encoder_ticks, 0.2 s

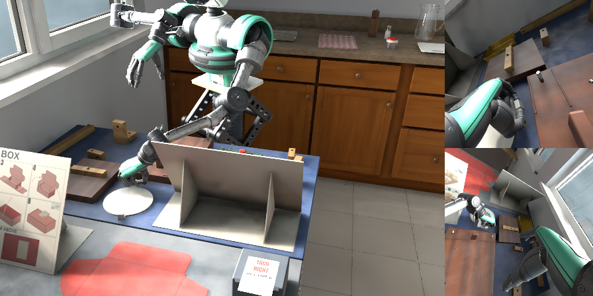R joints 111 11 -85 101 -113 94 -92, 464 92 1059, 0 0 -100, 100 0 0, 96, tips 15 -12 123, 21 106 124, 4 106 125, -13 107 122, -28 104 102. L joints 57 22 -29 45 69 -66 -49, 643 216 755, -10 -10 -99, -69 72 0, 7, tips 18 -31 106, 18 -62 108, 6 -45 63, -10 -42 57, -22 -41 52. Torso joints 233. Base. Camera 1292 1301 1542, -62 -63 -46, -71 70 0
3315,2178,1078,3194,766,3118,996,96,15,-12,123,21,106,124,4,106,125,-13,107,122,-28,104,102,2692,2303,1716,2560,2829,1297,1496,7,18,-31,106,18,-62,108,6,-45,63,-10,-42,57,-22,-41,52,233,0,0,2048

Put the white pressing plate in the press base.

3315,2178,1078,3194,766,3118,996,96,15,-12,123,21,106,124,4,106,125,-13,107,122,-28,104,102,2691,2295,1709,2570,2787,1344,1588,0,18,-35,104,19,-54,104,6,-45,63,-10,-43,56,-22,-42,51,233,0,0,2048
